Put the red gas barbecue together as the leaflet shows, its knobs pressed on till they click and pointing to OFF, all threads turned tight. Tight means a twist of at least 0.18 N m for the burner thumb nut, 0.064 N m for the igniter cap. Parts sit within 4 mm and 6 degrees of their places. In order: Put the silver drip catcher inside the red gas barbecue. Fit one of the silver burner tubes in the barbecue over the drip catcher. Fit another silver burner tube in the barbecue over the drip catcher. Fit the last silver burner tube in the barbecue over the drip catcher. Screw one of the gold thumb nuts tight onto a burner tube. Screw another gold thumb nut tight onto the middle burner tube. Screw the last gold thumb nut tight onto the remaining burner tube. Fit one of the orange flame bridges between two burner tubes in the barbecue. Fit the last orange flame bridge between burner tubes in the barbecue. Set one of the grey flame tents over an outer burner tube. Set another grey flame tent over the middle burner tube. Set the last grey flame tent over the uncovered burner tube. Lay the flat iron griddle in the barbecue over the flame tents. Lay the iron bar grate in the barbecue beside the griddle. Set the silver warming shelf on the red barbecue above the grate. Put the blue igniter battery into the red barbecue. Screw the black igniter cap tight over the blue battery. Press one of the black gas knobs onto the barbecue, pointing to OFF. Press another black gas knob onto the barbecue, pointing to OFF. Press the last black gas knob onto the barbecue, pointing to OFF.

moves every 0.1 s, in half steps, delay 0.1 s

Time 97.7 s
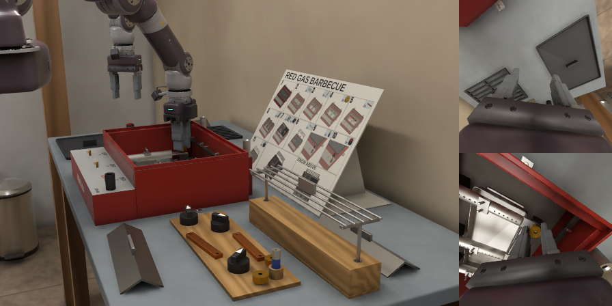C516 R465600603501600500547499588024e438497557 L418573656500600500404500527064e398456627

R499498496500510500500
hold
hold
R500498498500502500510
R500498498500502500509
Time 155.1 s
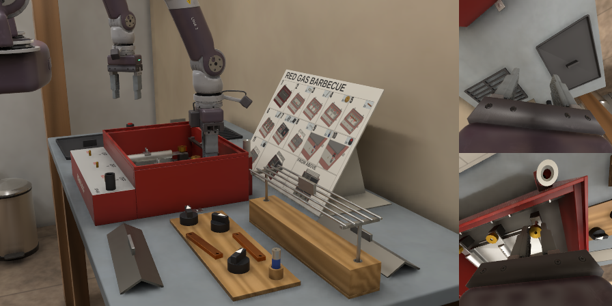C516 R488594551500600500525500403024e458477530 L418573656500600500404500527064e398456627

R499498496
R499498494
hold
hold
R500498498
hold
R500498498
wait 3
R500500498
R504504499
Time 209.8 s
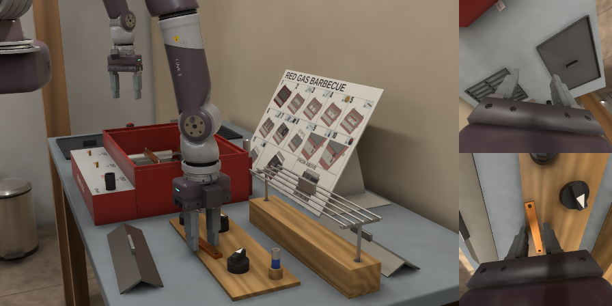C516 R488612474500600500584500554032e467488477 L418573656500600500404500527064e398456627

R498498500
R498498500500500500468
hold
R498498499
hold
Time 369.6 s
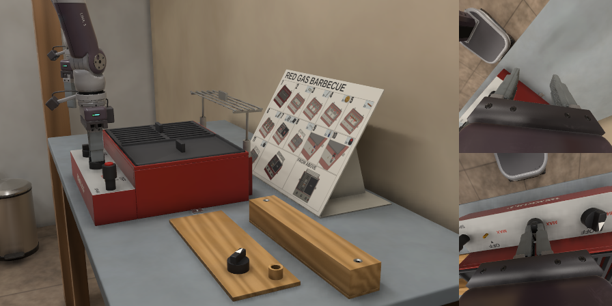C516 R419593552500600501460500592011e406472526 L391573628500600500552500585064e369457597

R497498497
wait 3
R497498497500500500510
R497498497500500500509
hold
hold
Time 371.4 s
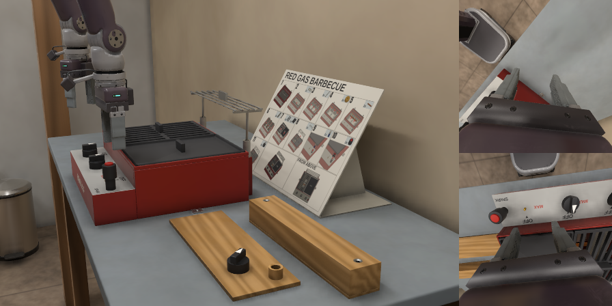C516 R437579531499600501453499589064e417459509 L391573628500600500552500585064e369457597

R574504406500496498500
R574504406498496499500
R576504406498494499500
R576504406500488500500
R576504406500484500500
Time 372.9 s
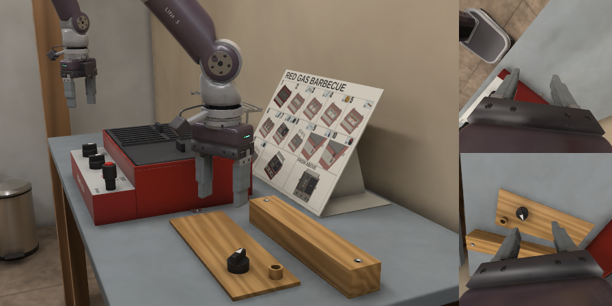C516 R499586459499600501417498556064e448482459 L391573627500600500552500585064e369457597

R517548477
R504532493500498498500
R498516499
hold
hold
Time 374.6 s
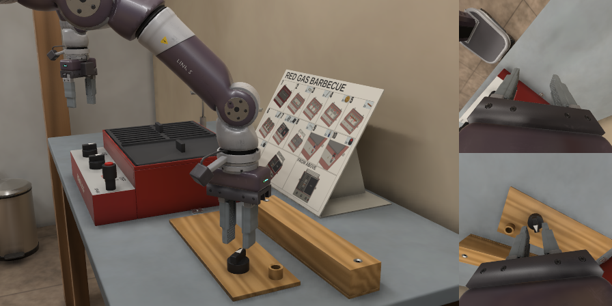C516 R504603454499600501413499549028e450504457 L391573627500600500552500585064e369457597

R498526500
R498516499
R498508499
hold
hold
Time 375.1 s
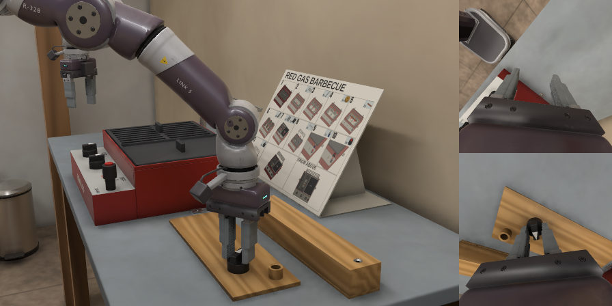C516 R504608454499600501413499549028e449509457 L391573627500600500552500585064e369457597

R498498500500500498472
hold
R498498500500500500500
hold
hold
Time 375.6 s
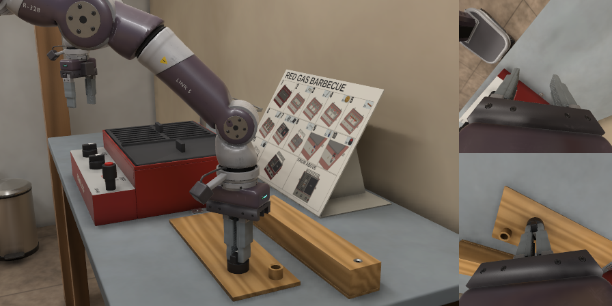C516 R505608454500600500413500549011e449509457 L391573627500600500552500585064e369457597

hold
R496474501500502500500
R490450509500506500500
R466434531500516500500
R443432553500530502500
R426440569500538502500
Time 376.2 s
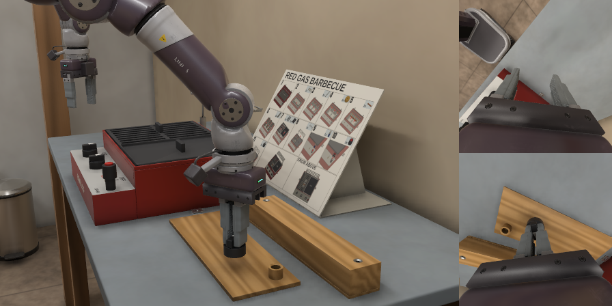C516 R502600457501600500416501554011e449495459 L391573627500600500552500585064e369457597

R418452577500542502500
R416460580500542502500
R417464582500540502500
R417466582500538502500
R416466580500538502500
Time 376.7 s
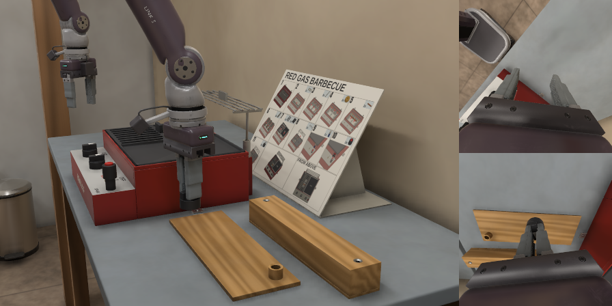C516 R481587477501600500442501581011e442471472 L391573628500600500552500585064e369457597

R416464580502534501500
R414464580502528501500
R414466580501518504500
R416468580501510504500
R417472582502502501500
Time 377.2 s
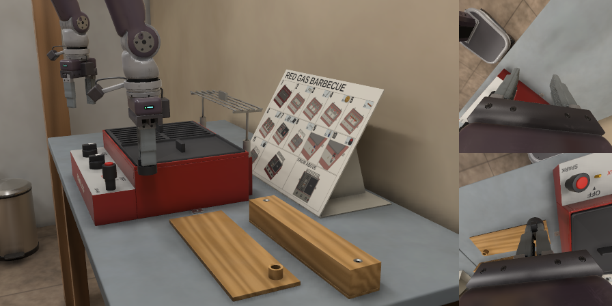C516 R458578499501600500467501594011e430458487 L391573628500600500552500585064e369457597

R415478582502496501500
R417494582500492502500
R422514576500488502500
R439538556502490501500
R461554534502494501500
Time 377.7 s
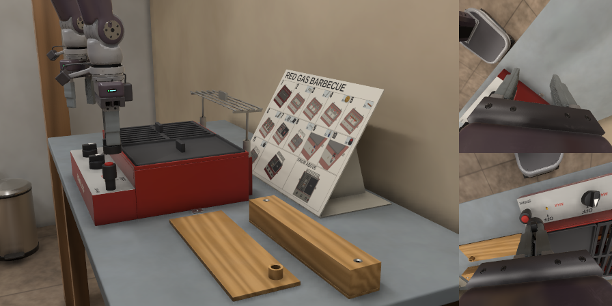C516 R436575521500600499463501593011e416453503 L391573628500600500552500585064e369457597

R481550517
R493536504502498500500
R498518499
R498504499
hold
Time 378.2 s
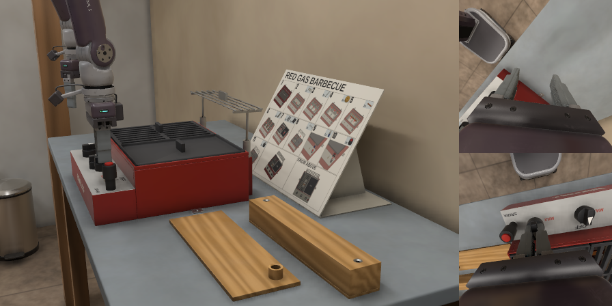C516 R431586526500600500460500592011e416462510 L391573628500600500552500585064e369457597

hold
hold
hold
R501500496
hold
hold
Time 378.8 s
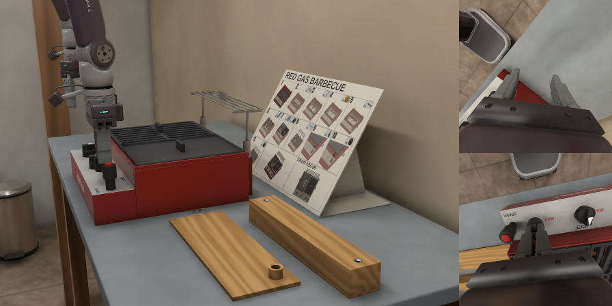C516 R431586526500600500460500592011e416462510 L391573628500600500552500585064e369457597

R499498496
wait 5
R500500498
R502504500
R502508500501500498500
R501508498
R499508496
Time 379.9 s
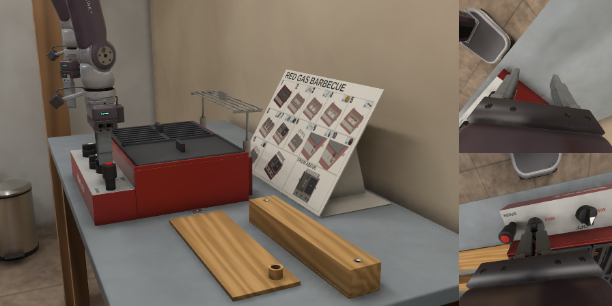C516 R431587526501600501460500592011e417463510 L391573628500600500552500585064e369457597

R500508498
R500508498
R500508498
R500508498
R498508499
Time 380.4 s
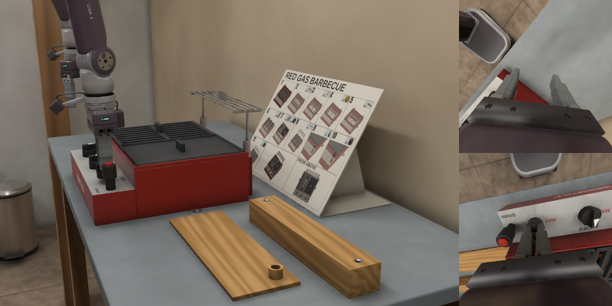C516 R431590526501600501460500592011e418466510 L391573628500600500552500585064e369457597

R497508497
R499510496
R500510498
R500508498
R500498498
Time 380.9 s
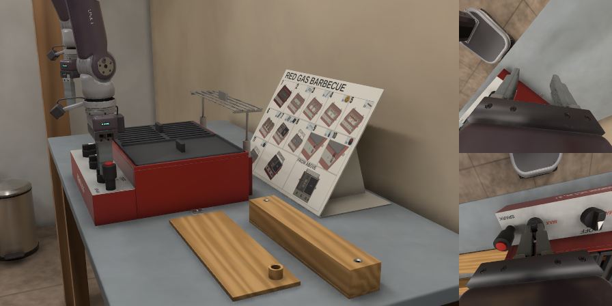C516 R431592526501600501460500592011e418468511 L391573628500600500552500585064e369457597

hold
hold
hold
hold
hold
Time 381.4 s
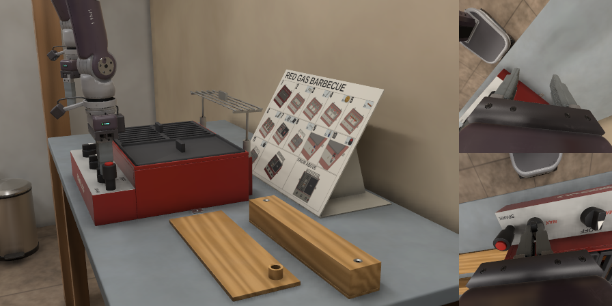C516 R431592526501600501460500592011e418468511 L391573628500600500552500585064e369457597

R498506499
R498514499
R500518498
R500522498
R498522499
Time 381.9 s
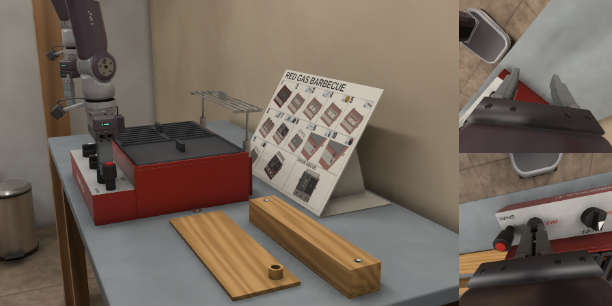C516 R431593526501600501460500592011e418468511 L391573627500600500552500585064e369457597

R498520499
R498512499
R498504499
R498500499
R498496499
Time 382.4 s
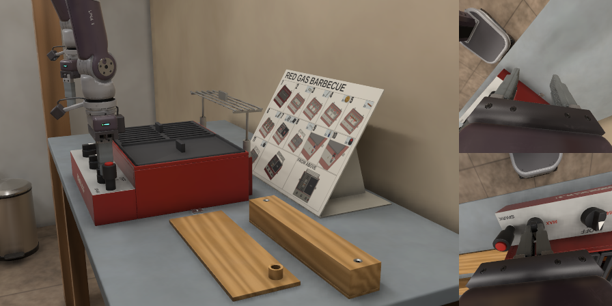C516 R431593526501600501460500592011e418468511 L391573628500600500552500585064e369457597

R498494499
hold
hold
R498498499
hold
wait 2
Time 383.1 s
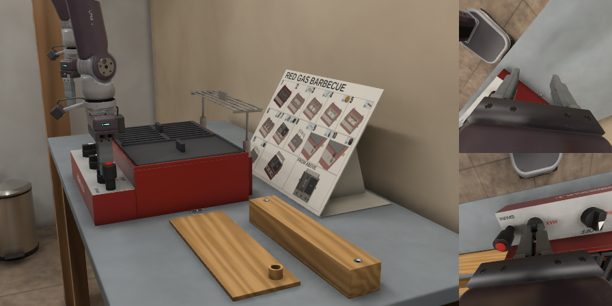C516 R431593526501600501460500592011e418468511 L391573628500600500552500585064e369457597

hold
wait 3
R500498498500500500510
R500498498500500500509
hold
hold
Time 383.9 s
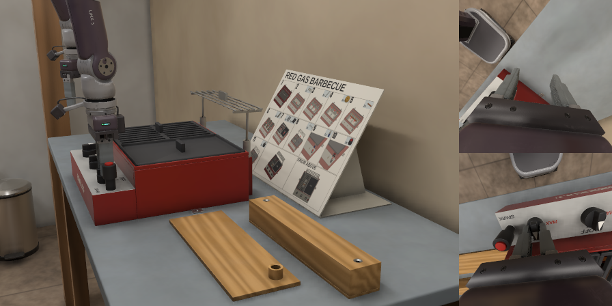C516 R431592526501600500460500592020e418468511 L391573628500600500552500585064e369457597

R500494498
R498474499
R497448497502500500540
R499426496500500500540
R500412498500500500540
R500404498500500500534
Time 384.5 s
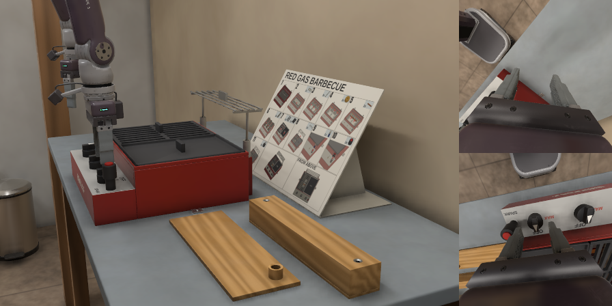C516 R431582526501600501460499592060e415459508 L391573628500600500552500585064e369457597

R499406496
R500422498
R500444498
R500470498
hold
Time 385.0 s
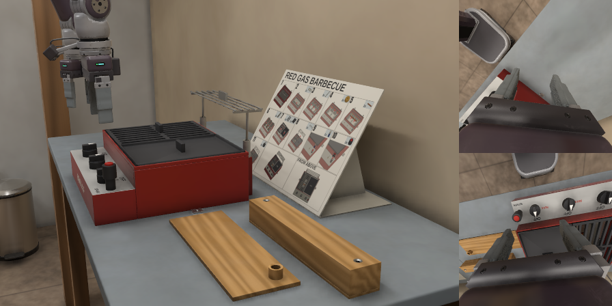C516 R431561526501600501460499592094e407442500 L391573628500600500552500585064e369457597

hold
hold
R499498496
hold
hold
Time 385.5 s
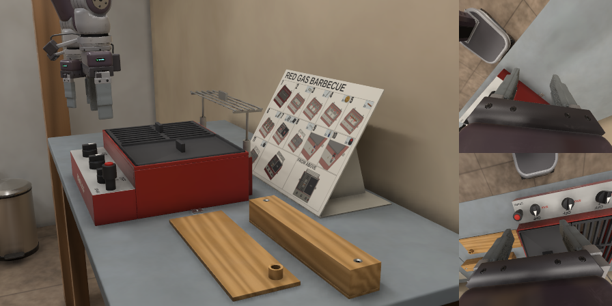C516 R431560526501600501460499592094e407442500 L391573628500600500552500585064e369457597

hold
hold
hold
hold
hold
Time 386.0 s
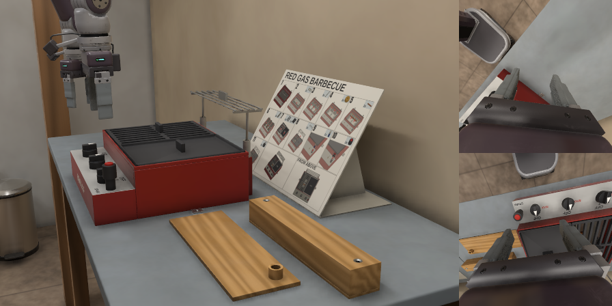C516 R431560526501600501460499592094e407442500 L391573628500600500552500585064e369457597

done
